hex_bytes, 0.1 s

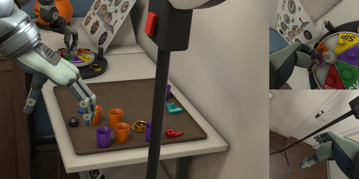R -99 351 620, 0 100 0, 100 0 -10, 81, tips 13 -10 103, 18 89 104, 3 90 105, -11 90 102. L -213 651 1663, 3 100 9, -54 9 -84, 3, tips 13 -32 104, 20 -46 105, 5 -49 105, -8 -36 47. Base. Camera 707, 3 44 90, 100 -6 0

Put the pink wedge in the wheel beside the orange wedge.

800800800800800800000800800800800800800800800800800800800800800800800800800F3D80081A8078007F28018007ED807800800800800800800
